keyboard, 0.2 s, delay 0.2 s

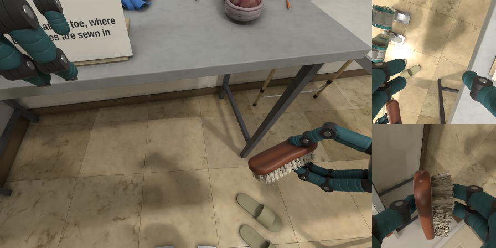R 208 282 119, -65 60 46, 32 77 -55, 31, tips 0 -24 145, 12 24 146, -12 24 146. L -129 90 154, 0 100 0, -32 0 95, 66, tips 0 42 146, 12 -41 147, -12 -41 147. Base. Head 0 57. Camera 1019, 0 84 54, 100 0 0

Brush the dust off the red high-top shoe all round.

R> a36 r30 w8 i5 j3 x15 L> d18 r34 w10 q1
